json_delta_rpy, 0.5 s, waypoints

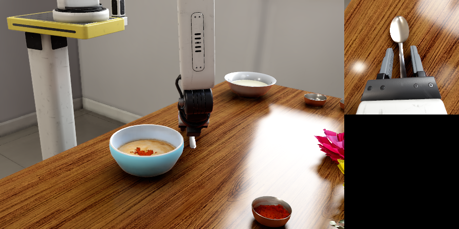R 396 54 17, -38 65 -65, 87 50 0, 31. Camera 766 -730 404, -44 81 -38, 88 48 1

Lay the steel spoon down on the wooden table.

{"arm": {"position": {"x": 0.0, "y": 0.0, "z": 14.1}, "grip": 0.96}}
